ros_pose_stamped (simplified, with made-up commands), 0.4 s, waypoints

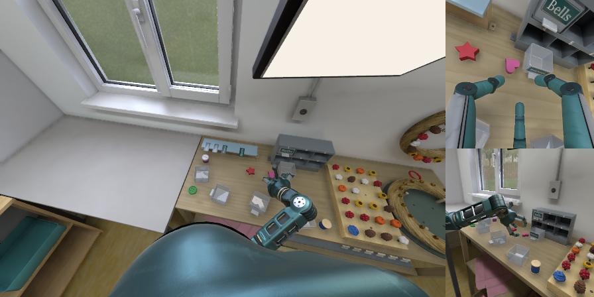R 330 -388 83, 49 -49 -72, -69 -72 1, 61, tips 0 -39 153, 33 19 153, -34 19 153. Base. Camera 101 -26 765, 59 -21 -78, -33 -94 0
pose: {position: {x: 0.3305, y: -0.3880, z: 0.0827}, orientation: {x: 0.862, y: -0.343, z: 0.345, w: 0.144}}
gripper: {position: 0.0609}
thumb: {thumb_x: 0.0000, thumb_y: -0.0388, thumb_z: 0.1528}
index: {index_x: 0.0334, index_y: 0.0193, index_z: 0.1527}
middle: {middle_x: -0.0337, middle_y: 0.0194, middle_z: 0.1526}
base: {forward: 0.0000, left: 0.0000, turn_left: 0.000}

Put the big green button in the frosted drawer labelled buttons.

pose: {position: {x: 0.3796, y: -0.2424, z: 0.1143}, orientation: {x: 0.873, y: -0.431, z: 0.210, w: 0.088}}
gripper: {position: 0.0615}
thumb: {thumb_x: 0.0000, thumb_y: -0.0391, thumb_z: 0.1528}
index: {index_x: 0.0340, index_y: 0.0194, index_z: 0.1527}
middle: {middle_x: -0.0338, middle_y: 0.0198, middle_z: 0.1525}
base: {forward: -0.0002, left: 0.0000, turn_left: 0.000}
